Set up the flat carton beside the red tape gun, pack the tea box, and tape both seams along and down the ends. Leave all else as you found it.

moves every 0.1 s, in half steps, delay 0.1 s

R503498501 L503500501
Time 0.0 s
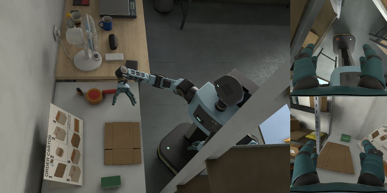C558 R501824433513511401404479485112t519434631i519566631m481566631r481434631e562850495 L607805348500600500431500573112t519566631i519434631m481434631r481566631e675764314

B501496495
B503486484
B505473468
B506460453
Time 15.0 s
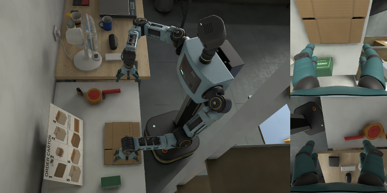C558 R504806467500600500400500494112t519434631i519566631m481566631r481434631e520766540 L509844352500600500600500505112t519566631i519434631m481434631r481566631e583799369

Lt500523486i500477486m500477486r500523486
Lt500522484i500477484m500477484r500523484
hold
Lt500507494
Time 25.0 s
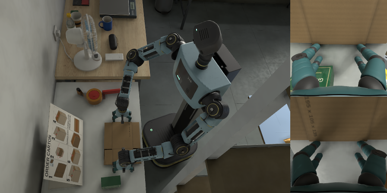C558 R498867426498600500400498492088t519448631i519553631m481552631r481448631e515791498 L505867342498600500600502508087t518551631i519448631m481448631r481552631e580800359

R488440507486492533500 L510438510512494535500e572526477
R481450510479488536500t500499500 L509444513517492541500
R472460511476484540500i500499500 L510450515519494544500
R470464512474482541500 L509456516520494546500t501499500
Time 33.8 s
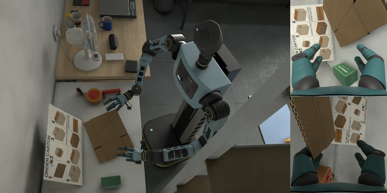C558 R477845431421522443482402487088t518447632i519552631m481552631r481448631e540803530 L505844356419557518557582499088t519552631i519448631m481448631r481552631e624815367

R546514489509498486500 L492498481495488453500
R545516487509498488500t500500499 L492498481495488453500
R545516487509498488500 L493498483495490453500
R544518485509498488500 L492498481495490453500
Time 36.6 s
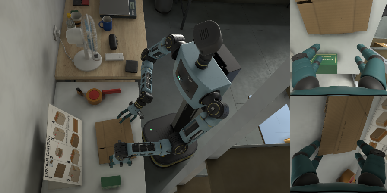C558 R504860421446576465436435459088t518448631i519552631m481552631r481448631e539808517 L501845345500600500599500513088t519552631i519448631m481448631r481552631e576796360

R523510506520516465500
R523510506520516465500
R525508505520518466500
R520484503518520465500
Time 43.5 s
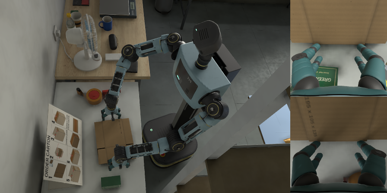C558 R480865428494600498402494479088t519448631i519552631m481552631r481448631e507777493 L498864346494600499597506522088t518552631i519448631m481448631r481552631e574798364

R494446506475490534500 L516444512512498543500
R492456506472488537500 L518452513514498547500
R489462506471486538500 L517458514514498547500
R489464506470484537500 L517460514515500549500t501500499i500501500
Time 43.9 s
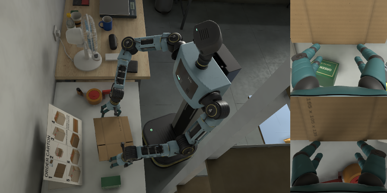C558 R478856429476596485407473476088t519448631i519552631m481552631r481448631e506772505 L500855348471596505593527524088t518552631i519448631m481448631r481552631e588807362

R487464505472482536500 L517462514513502550500
R487462505472482536500 L516464517513504550500
R487462505472482537500i500499500e517496557 L516466517511504551500t501500500
R488462504471480538500i500499501 L513468516509506550500
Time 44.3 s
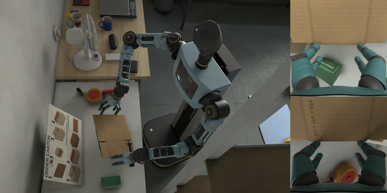C558 R475851430460586468417451473088t519448631i519553631m481552631r481448631e507771515 L501849350447584511583549526088t519552630i519448631m481448631r481552631e603812363

R488466504471480538500 L511470517509508550500
R488468504471480538500t501500500 L509472516507510551500
R488470502472480537500 L507476517506512549500t500500501
R489472501472478537500 L506478515502514551500
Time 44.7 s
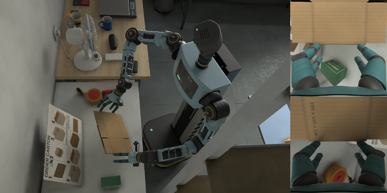C558 R472845431448570451432431475088t519448631i519552632m481552631r481448631e511772525 L503844352427566517568569526088t519553630i519448631m481448631r481552631e614815367

R489476501472478537500 L504480516501516549500e537506519
R492480502473480539500t500500501 L504482516497516549500t501499500e530504518
R492484502473482539500 L504484516494514548500t501499500i500501501
R495486503476484540500 L504488516489508547500
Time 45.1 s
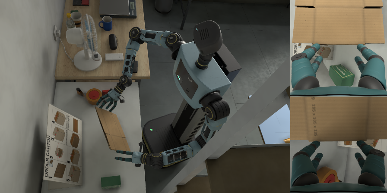C558 R469841432441550436451416479088t518447631i519552632m481552631r481448631e517776531 L503841354414545524550584521089t518552631i519448631m481448631r481552631e621816369

R496490502479488541500i500500499e538548511 L504490516485500544500
R496492502480492543500t501502500i500497500m500495501r500505501 L502490517482496542500
R496492502480494543500t500506500i500490501m500488501r500512501 L504490516481494540500
R496492502480494543500t500511500i500483501m500482501r500518501 L504492516481494540500
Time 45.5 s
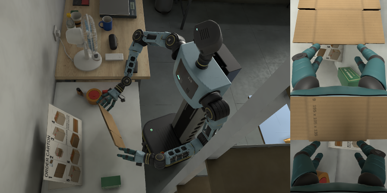C558 R467839433437529428472405487087t518448632i519551631m481550631r481450631e523783534 L504839356406525523528595513088t519552631i519448631m481448631r481552631e625817374

R494492501479492541500t500509501i500486501m500488501r500511501 L505494518481494540500
R492502498481490537500t500503500i500493500m500498500r500502500 L508502519483490536500
R488512495485486531500t500498500i500499500m500505500r500495500 L513512520486486533500
R488520491491484521500t500496500i500503500m500508500r500492500 L515518519492484523500t501497501
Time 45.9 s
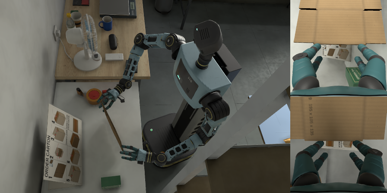C558 R465838433436507424493400497070t518456632i519542632m481538632r481462632e526789532 L505838358402507517508600502089t518554631i519449632m481448631r481552631e624818384

R490522490497484511500t500496500i500504500m500507500r500492500 L516522517496486514500t501496501i500499499
R494516489t500496500i500504500m500506500
Ri500504500m500505499r500495499 Lt501496501i500499499
Rt501497499 Lt501496501
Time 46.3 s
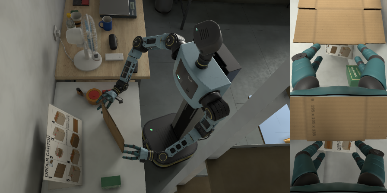C558 R463842432441500419500400500079t518453632i519548632m481546632r481454632e524791527 L507841360401500510500600499089t519553631i519448631m481448631r481552631e623819393

Rt501497499i500501500m500503499r500497499 Li500499500
Lt501496500
R504498495i500501500 Lt501496500
Rm500501500r500499500 Lt501496500
Rt500498500 L500498504
hold
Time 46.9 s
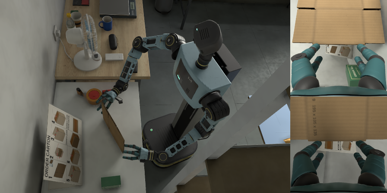C558 R463842432441500419500400500083t518451631i519550631m481550631r481450631e524791527 L507842360400501510501600499089t519552631i519447631m481448631r481552631e623818394

Li500501500
R504496495501504502500 L497496504501506502500
R507496496501512502500 L495496503501518502500i500502501
R509494495498518501500 L492496502501530502500
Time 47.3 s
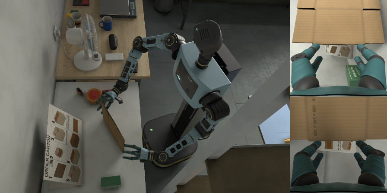C558 R463842432440500420500400500083t518451631i519550631m481550631r481450631e524791527 L507842360401500511500600499089t519552631i519447631m481448631r481552631e623819393

R511494494500522500500 L491496500503538501500t501497501
R512494493500524500500m500501500 L491496500502540499500
R512496493501524502500 L490496503500538500500i500503501
R513496491500524500500 L489496506500532500500
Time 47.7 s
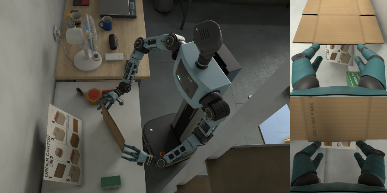C558 R463841433431500427500400500084t518450631i519550631m481550631r481450631e527794527 L506842360405500530500600500089t519552631i519447631m481448631r481552631e621819384

R513496491500522500500 L490496507500524500500
R514498488500516500500 L490496510500516500500
R514498488 L491496514500510500500t501498500i500504500
R513498486501504502500 L492498515
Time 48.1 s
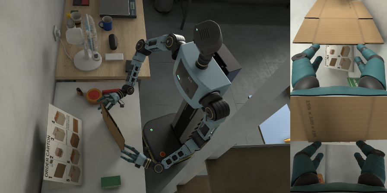C558 R464841433423500436500400500084t518450631i519550631m481551631r481450631e530797526 L505842360409500542500600500089t519552631i519447631m481448631r481552631e617818377

R513498486 L491498516
R511498487
L492496511i500504501
R505498493
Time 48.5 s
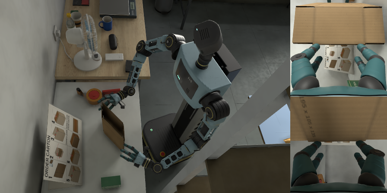C558 R465841431422500437500400500084t518450631i519550632m481551631r481450631e530798525 L504842361410500544500600500089t519552631i519447631m481448631r481552631e615818376

Lt500497501
Li500504501
hold
Li500504501
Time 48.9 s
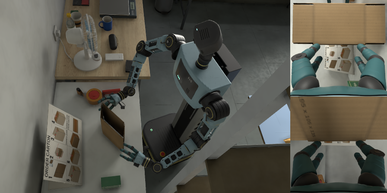C558 R465841431422500437500400500084t518450631i519550632m481551631r481450631e530799525 L504842362410500544500600500088t519552631i519448631m481448631r481552631e615818376

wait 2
R503500501 L501502502
R501504502 L504504498
R496504509 L507504492t500498500
R491502514 L511502487
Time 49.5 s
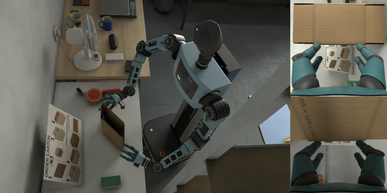C558 R465842431422500437500400500084t518450631i519550632m481551631r481450631e530799525 L504842362410500544500600500085t519550632i519449631m481448631r481552631e615818376

R484500513500504500500 L514500492500492500500
R478502505500508500500 L517500502500484500500t500501500i500501500
R473502501500510500500t500498500i500502500m500501500r500498500 L518498513500478500500t500502500i500499500
R473502496500512500500 L518498517501478502500i500497499
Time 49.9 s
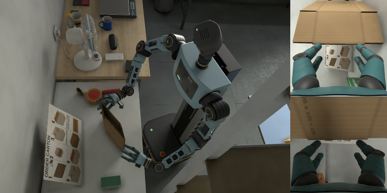C558 R462842433421500439500400500085t518450631i519550632m481551631r481450631e530799525 L506843360408501539501600500083t519550632i519451632m481448631r481552631e617818378

L514498513501482502500t500502499
hold
Lt500501500i500499500
hold
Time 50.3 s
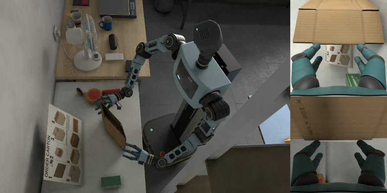C558 R459843432418500442500400500088t518448631i519552632m481551631r481448631e530800522 L508842362405500530500600500088t519552631i519448631m481448631r481552631e622819384

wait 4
R500498500
hold
R500496500
hold
hold
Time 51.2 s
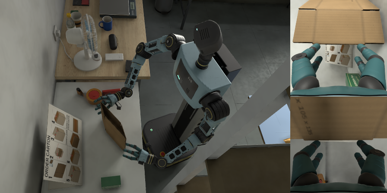C558 R459843432418500442500400500088t518448631i519552632m481551631r481448631e530800522 L508842362405500530500600500089t519552631i519448631m481448631r481552631e622819385

hold
R502498499498498501500 L511498508
R501498497500496500500 L518500517
R502498495500494500500 L514500535500492500500
R502498495500494500500 L504500546500486500500
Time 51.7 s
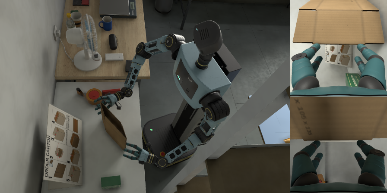C558 R459842432419500442500400500088t518448631i519552632m481551631r481448631e530800522 L509842363405500530500600500089t519552631i519448631m481448631r481552631e623819386

R504500495500492500500 L492498545500486500500
R504500495 L488498536
R507500492500494500500 L488498525500498500500
R509500488i500500499 L490498515500504500500t500499500
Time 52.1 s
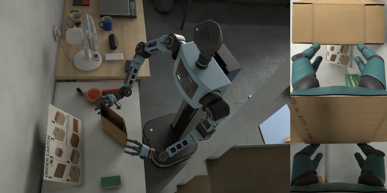C558 R458842432421500439500400500088t518448631i519552632m481551631r481448631e529799522 L509843369403500524500600500089t518553631i519448631m481448631r481552631e625818393

R513500486500500500500t501500499 L491498509500514500500
R517500484 L489498506501524502500
R518498483500504500500 L490498503501536502500
R522498481 L489498501500542500500
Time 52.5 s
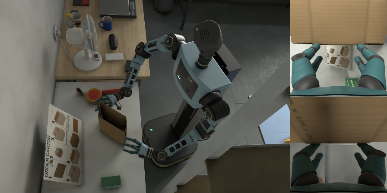C558 R459842430421500438500400500088t518448631i519552631m481551631r481448631e529799521 L507843371404500529500600500089t518552631i519448631m481448631r481552631e623819391

R524500481500504500500 L487498500500546500500t501499500
R524500478500504500500 L485498501500546500500
R523500476500504500500 L483498502500544500500
R523498476500504500500 L484498504500540500500
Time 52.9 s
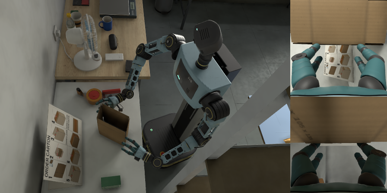C558 R462842427420500440500400500088t519448631i519552631m481551631r481448631e530801520 L506843372414500551500600500089t519552631i519448631m481448631r481552631e616818379

Rt501499501 L488498504500530500500
R512498489 Lt500499500i500501500
hold
Ri500500501
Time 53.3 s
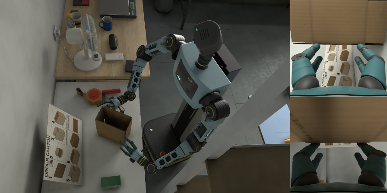C558 R464842425419500441500400500088t519448631i519552631m481551631r481448631e531803518 L504843373425500566500600501088t519552631i519448631m481448631r481552631e608816372

hold
hold
R506500494t500500499 L495498498
R511500492500502500500 L487498498500498500500
R517500486 L480498497498496501500
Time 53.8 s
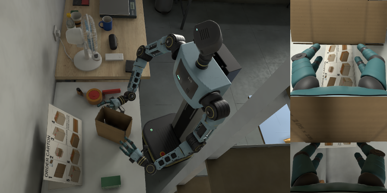C558 R465842424419500441500400500088t519448631i519552632m481551631r481448631e531803518 L503843373425500567500600500088t519552631i519448631m481448631r481552631e607816371

R522498481t499500500i500499500 L473498496498494501500
R523498479 L471498497500492500500
R523498479i500499499 L471498502500490500500t500499501i500501501
R521500480 L476498506
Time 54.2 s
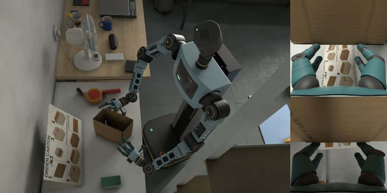C558 R468842422418500442500400500088t518448631i519552631m481551631r481448631e532804517 L499843372423500564500600500088t519552631i519448631m481448631r481552631e604815371

R517500482 L481498510500492500500
R514500483 L486498512
R511498487 L490498515
R509498488t501500500 L493498513
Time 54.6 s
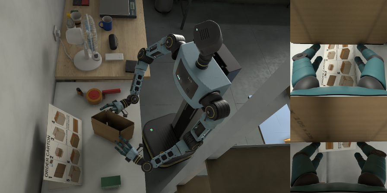C558 R470842419418500442500400500088t518448631i519552631m481551631r481448631e533805515 L496843373421500561500600500088t519552631i519448632m481448631r481552631e603815373

L497498511t499499500
Ri500500501 Li500501500
hold
Lt500499500
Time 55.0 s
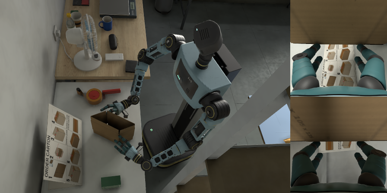C558 R471842417418500442500400500088t519448631i519552631m481551631r481448631e534806514 L495843374421500561500600500088t518552631i519448631m481448631r481552631e603816374

hold
Li500501499
Lt501499500
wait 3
Li500500501
hold
Rt500499500i500500499
hold
hold
Lt500500499i500499500
hold
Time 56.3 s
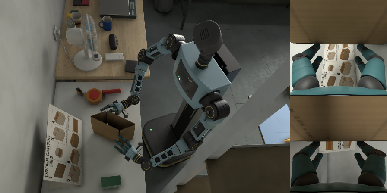C558 R471842417418500442500400500088t519448631i519552631m481551631r481448631e534806514 L495843374421500561500600500087t519552631i519448631m481448631r481552631e603816374

R499500507 L505498493e501496488
R493500517 L511498483t500500501e504496482
R485500531 L519498467e508496477
R479498541i500501501 L527498458t500500501
R471498547t500501500 L534498452
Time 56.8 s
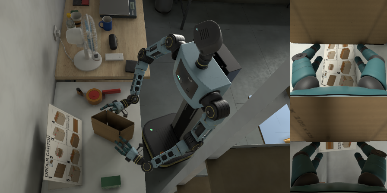C558 R470843419418500442499400500088t519447631i519552630m481551631r481448631e533805515 L496843372421500561500600500088t519552631i519448631m481448631r481552631e604815372

R467494549t500506500i500492501m500495500r500505500 L535498452t500506500i500494500m500494500r500506500
R461480555t500512500i500488500m500489500r500511500e483470536 L541496446502500499500t500518498i500482498m500482498r500518498
R460458560499502498500t500512500m500489500r500511500e483462548 L547496448507500496500t500525493i500475493m500475493r500525493
R466426548497506490500t500506500i500492500m500491500r500509500e482454555 L548496474517500489500
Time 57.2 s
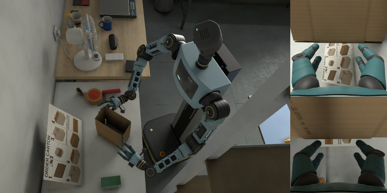C558 R464842427419500442500400500078t519453631i519547632m481548631r481452631e532802521 L502842364421500561500600500101t519559631i519442631m481442631r481558631e606815368

R477396528494508480500t500521497i500469494m500468494r500532494e484452554 L544496510526498481500t500510494i500489494m500488494
R487374505492512472500t500505500i500493500m500494500r500506500e478450544 L540496537533498478500
R495362491491512466500t500498500i500503500m500504500r500497500 L538498550537498476500
R499358482492512464500 L538498554539498475500i500499499
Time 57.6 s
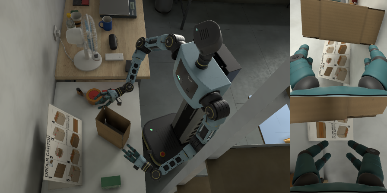C558 R459828433416506446491400503040t519470630i519526630m481525630r481474630e529794529 L509842363420500560509599512112t519578624i519423625m481423624r481577625e613816368

R502360478493512461500 L536500554540498474500
R504370478492514459500e453452489 L535500552540498474500
R504382478492514456500 L533500548540498474500
R504400478492514455500 L528500544539498475500
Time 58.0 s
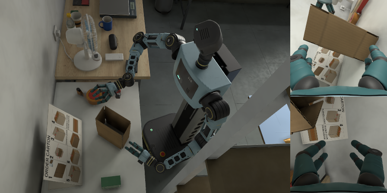C558 R458806430415521451471405509061t519461631i519538631m481539631r481462631e523786531 L514842371419499559523591534112t519578623i519422624m481422624r481577624e622817374

R503420476492514455500 L524498540539498475500
R503442476492514455500 L519498531539498475500
R501460477492516455500 L515500524540498474500
R501476477490516456500 L511502517540498474500
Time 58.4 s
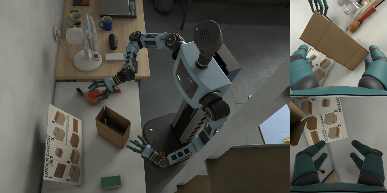C558 R459792427419540457449415517062t519461631i519539631m481539631r481461631e516781525 L518842378418498557535577553112t519578623i519422624m481422624r481577624e628817378

R501486477490516456500 L504500512539496475500
R499492478490516456500 L501500506539498475500
R500496479492516455500 L496502502538498473500
R499498480492516455500 L496502497538498473500
